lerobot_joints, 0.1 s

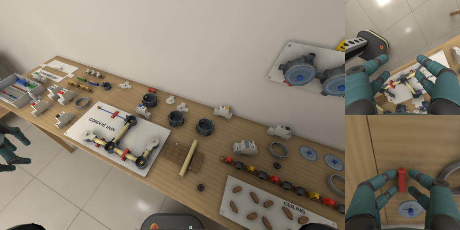R joints 87 88 -143 41 138 -56 -125, 209 -752 877, 0 0 -100, 44 90 0, 22, tips 19 -19 131, 19 19 131, -19 19 131, -19 -19 131. L joints 67 113 -67 127 -82 85 47, 299 443 1073, 0 0 -100, 85 53 0, 51, tips 18 33 131, 19 -33 131, -19 -33 131, -19 33 131. Torso joints 783. Base. Head 0 52. Camera 126 -1 1477, 61 0 -79, 0 -100 0
{"right_j1.pos": 87.0, "right_j2.pos": 87.7, "right_j3.pos": -142.9, "right_j4.pos": 41.4, "right_j5.pos": 138.0, "right_j6.pos": -56.4, "right_j7.pos": -125.3, "right_grip.pos": 19, "right_thumb_x.pos": 19.0, "right_thumb_y.pos": -18.9, "right_thumb_z.pos": 131.3, "right_index_x.pos": 18.6, "right_index_y.pos": 18.9, "right_index_z.pos": 131.4, "right_middle_x.pos": -18.6, "right_middle_y.pos": 18.8, "right_middle_z.pos": 130.7, "right_ring_x.pos": -18.6, "right_ring_y.pos": -18.8, "right_ring_z.pos": 130.8, "left_j1.pos": 66.5, "left_j2.pos": 113.0, "left_j3.pos": -67.5, "left_j4.pos": 127.3, "left_j5.pos": -82.4, "left_j6.pos": 85.1, "left_j7.pos": 47.4, "left_grip.pos": 45, "left_thumb_x.pos": 18.1, "left_thumb_y.pos": 33.5, "left_thumb_z.pos": 131.4, "left_index_x.pos": 18.6, "left_index_y.pos": -33.2, "left_index_z.pos": 130.9, "left_middle_x.pos": -18.6, "left_middle_y.pos": -33.2, "left_middle_z.pos": 131.2, "left_ring_x.pos": -18.6, "left_ring_y.pos": 32.9, "left_ring_z.pos": 130.8, "t1.pos": 783.5, "forward.pos": 0.0, "left.pos": 0.0, "turn_left.pos": 0.0, "pan.pos": -0.1, "tilt.pos": 52.1}

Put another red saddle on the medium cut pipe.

{"right_j1.pos": 87.6, "right_j2.pos": 88.1, "right_j3.pos": -142.6, "right_j4.pos": 42.1, "right_j5.pos": 136.8, "right_j6.pos": -56.4, "right_j7.pos": -124.7, "right_grip.pos": 20, "right_thumb_x.pos": 19.0, "right_thumb_y.pos": -18.9, "right_thumb_z.pos": 131.3, "right_index_x.pos": 18.6, "right_index_y.pos": 18.8, "right_index_z.pos": 131.4, "right_middle_x.pos": -18.6, "right_middle_y.pos": 18.9, "right_middle_z.pos": 130.6, "right_ring_x.pos": -18.6, "right_ring_y.pos": -18.9, "right_ring_z.pos": 130.8, "left_j1.pos": 66.5, "left_j2.pos": 113.1, "left_j3.pos": -67.5, "left_j4.pos": 127.3, "left_j5.pos": -82.4, "left_j6.pos": 85.1, "left_j7.pos": 47.4, "left_grip.pos": 46, "left_thumb_x.pos": 18.1, "left_thumb_y.pos": 33.4, "left_thumb_z.pos": 131.5, "left_index_x.pos": 18.6, "left_index_y.pos": -33.6, "left_index_z.pos": 131.0, "left_middle_x.pos": -18.6, "left_middle_y.pos": -33.2, "left_middle_z.pos": 130.7, "left_ring_x.pos": -18.6, "left_ring_y.pos": 33.1, "left_ring_z.pos": 130.4, "t1.pos": 783.5, "forward.pos": 0.0, "left.pos": 0.0, "turn_left.pos": 0.0, "pan.pos": -0.1, "tilt.pos": 52.1}
